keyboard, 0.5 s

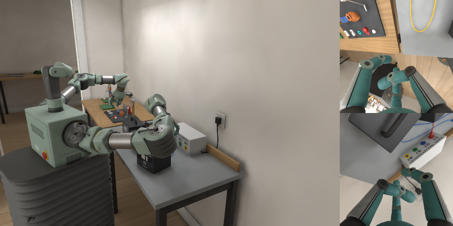R 10 471 1085, 30 82 49, 44 -57 69, 31, tips 0 29 102, 18 11 147, -18 11 147. L -405 496 1670, -32 91 26, 70 41 -58, 31, tips 0 -28 102, 18 -10 146, -19 -11 147. Base. Camera 685, 0 31 95, 100 -1 0

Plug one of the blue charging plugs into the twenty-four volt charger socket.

R> a1 L> x1 B 26 87 -14.7
